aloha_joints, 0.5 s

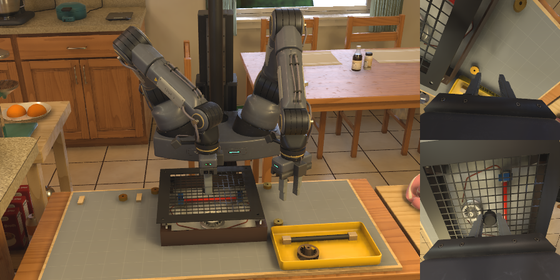R joints -8 50 23 89 -42 61 -42, 488 -27 857, 0 0 -100, -100 -6 0, 29. L joints -21 43 -29 91 -1 49 33, 513 207 848, 0 0 -100, -55 83 0, 40. Torso joints 466. Base. Camera 1688 1 1592, -90 -2 -44, -1 100 -2
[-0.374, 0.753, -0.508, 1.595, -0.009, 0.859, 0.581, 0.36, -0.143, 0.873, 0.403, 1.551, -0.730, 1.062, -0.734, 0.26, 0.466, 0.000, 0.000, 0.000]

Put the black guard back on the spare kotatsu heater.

[-0.374, 0.752, -0.508, 1.595, -0.009, 0.859, 0.580, 0.36, -0.155, 0.892, 0.411, 1.548, -0.742, 1.061, -0.708, 0.00, 0.465, 0.000, 0.000, 0.000]
